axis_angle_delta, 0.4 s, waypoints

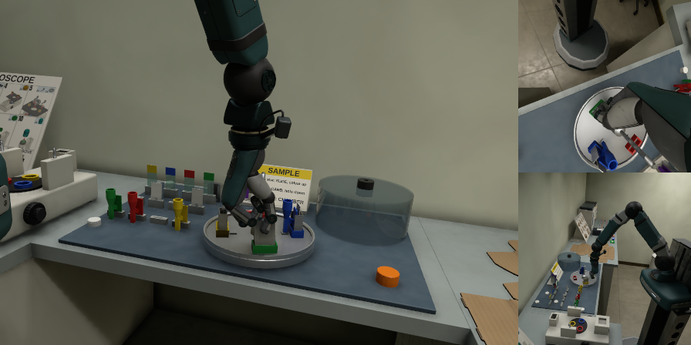R 382 -367 72, 10 -65 -75, -2 75 -66, 0, tips 30 59 111, 20 42 63, 3 48 119. Base. Camera -186 -270 313, 96 -12 -26, -10 -99 7

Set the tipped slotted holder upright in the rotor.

position: 0.0 0.0 -0.6; rotation: -0.48 -0.78 0.40 0.3; thumb: -0.4 0.1 0.0; index: 0.0 0.0 0.0; middle: 0.1 -0.2 0.0
